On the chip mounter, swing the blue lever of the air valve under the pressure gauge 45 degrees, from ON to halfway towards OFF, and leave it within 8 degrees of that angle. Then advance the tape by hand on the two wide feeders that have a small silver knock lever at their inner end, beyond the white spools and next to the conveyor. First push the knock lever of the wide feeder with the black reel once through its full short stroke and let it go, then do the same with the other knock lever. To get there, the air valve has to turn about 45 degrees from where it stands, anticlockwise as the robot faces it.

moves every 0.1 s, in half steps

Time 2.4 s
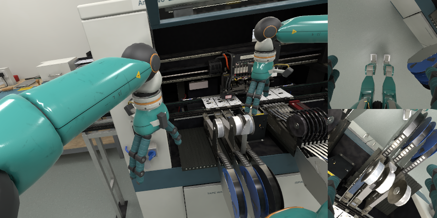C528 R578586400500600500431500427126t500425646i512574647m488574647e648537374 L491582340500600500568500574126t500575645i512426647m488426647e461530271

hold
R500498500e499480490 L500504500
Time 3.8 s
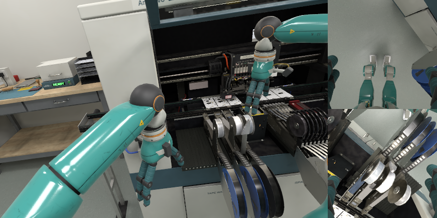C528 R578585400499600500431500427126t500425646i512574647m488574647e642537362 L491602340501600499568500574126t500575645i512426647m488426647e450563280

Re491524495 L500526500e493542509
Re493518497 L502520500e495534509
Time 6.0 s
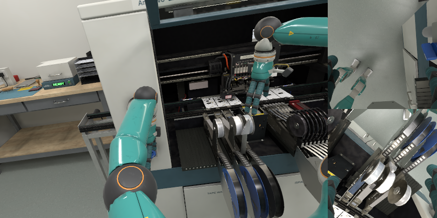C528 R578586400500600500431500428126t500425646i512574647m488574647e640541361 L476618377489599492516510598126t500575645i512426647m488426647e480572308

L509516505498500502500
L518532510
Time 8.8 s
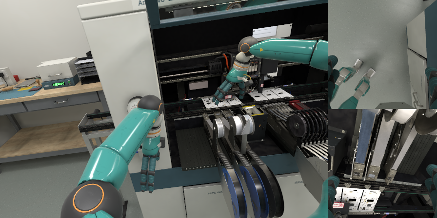C528 R565601443476596513409482462126t500425646i512574647m488574647e630555381 L479621366487599491516511598126t500575646i512426647m488426647e466571299

R476536590509530519500 L499468468
R480546584509528519500 L499482482
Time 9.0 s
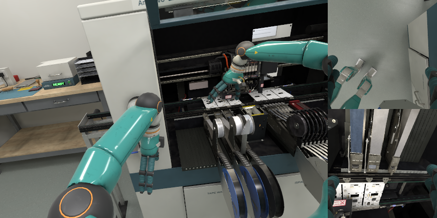C528 R562606455470593520407476474126t500425646i512574647m488574647e625554383 L479617362488599491516511598126t500575646i512426647m488426647e464568297

R486550571508524517500 L499492494
R489548552506520513500 L500498500
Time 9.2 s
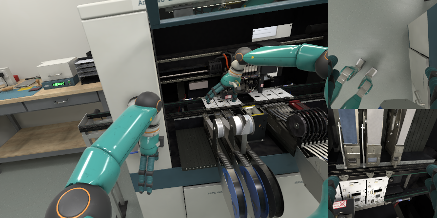C528 R561612462467591524406471481126t500425646i512574647m488574647e622555385 L479616361488599491516511598126t500575646i512426647m488426647e463568296

R491538536503514510500
R495522519503508506500
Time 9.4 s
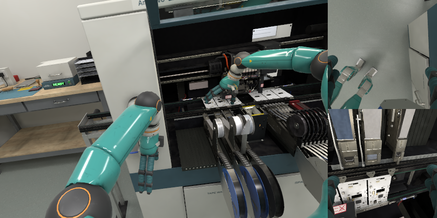C528 R560616465466590526406468485126t500425646i512574647m488574647e620556386 L479616361488599491516511598126t500575646i512426647m488426647e463568296

R497508507
hold
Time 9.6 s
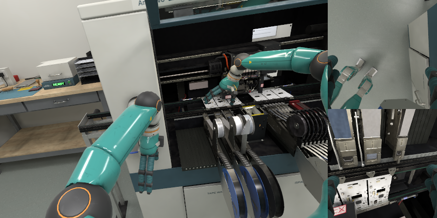C528 R560616466465590527406468486126t500425646i512574647m488574647e619557386 L479616361488599491516511598126t500575646i512426647m488426647e463568296

hold
R496506499
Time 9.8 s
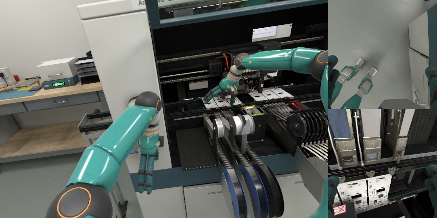C528 R560616466465590527406468486126t500425646i512574647m488574647e619557386 L479616361488599491516511598126t500575646i512426647m488426647e463568296

R493512497
R492514497
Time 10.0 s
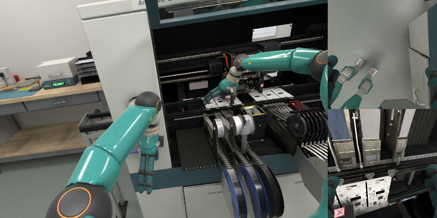C528 R559618465465590527406468486126t500425646i512574647m488574647e619557386 L479616361488599491516511598126t500575646i512426647m488426647e463568296

R492516499
R494518499
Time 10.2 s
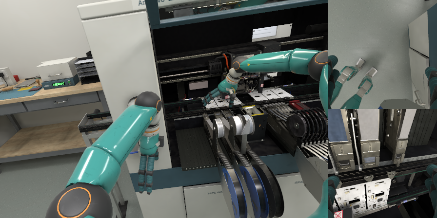C528 R558619465465590527406468486126t500425646i512574647m488574647e618557387 L479616361488599491516511598126t500575646i512426647m488426647e463568296

R498520498
R500520500
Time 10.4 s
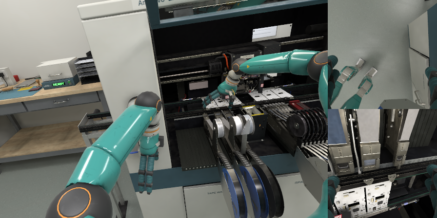C528 R558621465465590527406468486126t500425646i512574647m488574647e618557387 L479616361488599491516511598126t500575646i512426647m488426647e463568296

R500520500
R498520500
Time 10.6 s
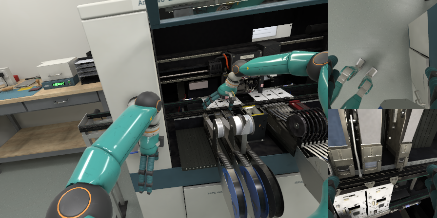C528 R558624465465590527406468486126t500425646i512574647m488574647e618558387 L479616361488599491516511598126t500575646i512426647m488426647e463568296

R498522502
R498524502
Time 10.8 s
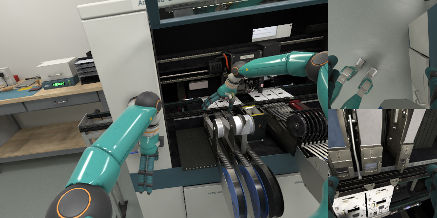C528 R557625465466590528406469485126t500424645i512574647m488574647e617558387 L479616361488599491516511598126t500575646i512426647m488426647e463568296

R499530504
R499530504
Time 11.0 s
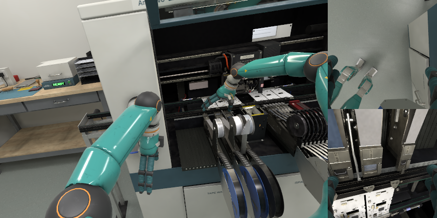C528 R557626466466590528406470485126t500424645i512574647m488574647e616558388 L479616361488599491516511598126t500575646i512426647m488426647e463568296

R502532502
R505532503t500502501
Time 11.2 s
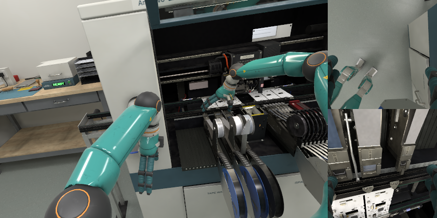C528 R556626466468590529405471485126t500423644i512574647m488574647e614557388 L479616361488599491516511598126t500575646i512426647m488426647e463568296

hold
Rt500503502
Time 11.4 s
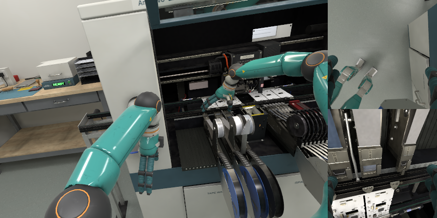C528 R556627466469590529405472486126t500423645i512574647m488574647e613557388 L479616361488599491516511598126t500575646i512426647m488426647e463568296

Rt500504502
R508528503
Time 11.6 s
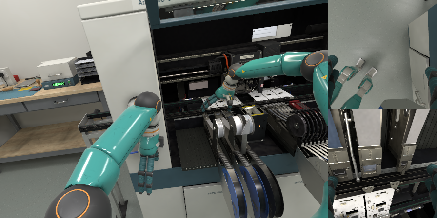C528 R556627466469591529405472486126t500423645i512574647m488574647e613557388 L479616361488599491516511598126t500575646i512426647m488426647e463568296

R508518501
R510506501t500504502
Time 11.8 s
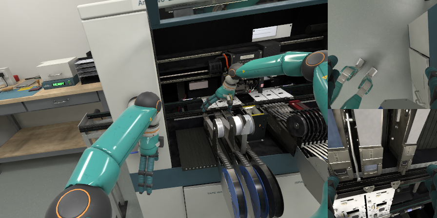C528 R557626466469591529405472486126t500425646i512574647m488574647e613557388 L479616361488599491516511598126t500575646i512426647m488426647e463568296

R510492499
R508480497
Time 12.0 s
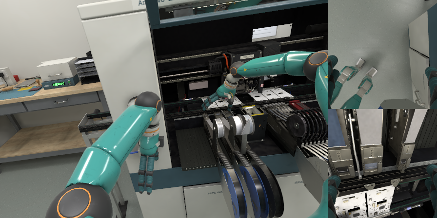C528 R557624465468590528405471486126t500427647i512574647m488574647e615557387 L479616361488599491516511598126t500575646i512426647m488426647e463568296

R502476498t500501500
R492474499t500500499
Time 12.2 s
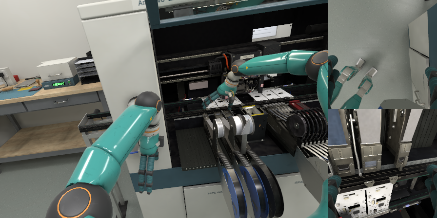C528 R557622465466590527406469486126t500428647i512574647m488574647e617557387 L479616361488599491516511598126t500575646i512426647m488426647e463568296

R478474499501500504500t500498499
R465480499
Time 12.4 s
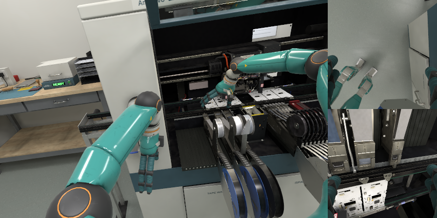C528 R554619465465590528406468486126t500426646i512574647m488574647e616556387 L479616361488599491516511598126t500575646i512426647m488426647e463568296

R462494499t500498499
R462506499
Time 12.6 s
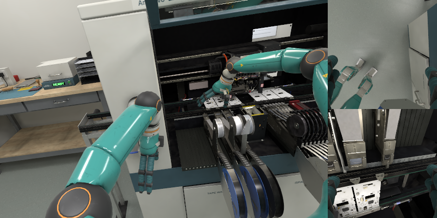C528 R550619465465590528406468486126t500425646i512574647m488574647e612555387 L479616361488599491516511598126t500575646i512426647m488426647e463568296

R474512500
R486516500
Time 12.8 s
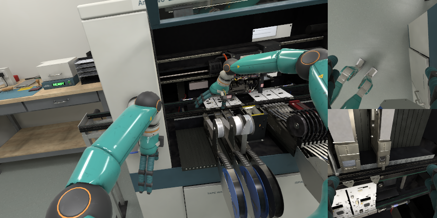C528 R548620465465590528406468486126t500425645i512574647m488574647e609555387 L479616361488599491516511598126t500575646i512426647m488426647e463568296

R496518499
R498520500
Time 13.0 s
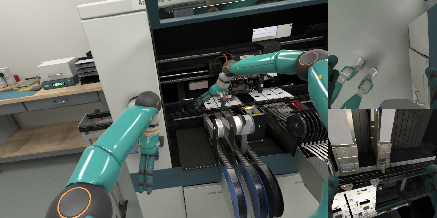C528 R547622465465589528406468486126t500425645i512574647m488574647e609555388 L479616361488599491516511598126t500575646i512426647m488426647e463568296

R500522502
R498522502
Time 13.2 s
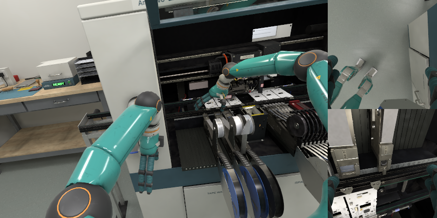C528 R547624465465589528406468486126t500425645i512574647m488574647e608556388 L479616361488599491516511598126t500575646i512426647m488426647e463568296

R498524502
R499530504
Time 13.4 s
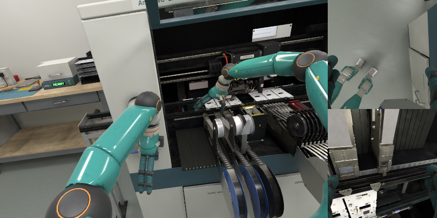C528 R547625465466590528406469486126t500424645i512574647m488574647e607556388 L479616361488599491516511598126t500575646i512426647m488426647e463568296

R499532504t500501501
R500532502
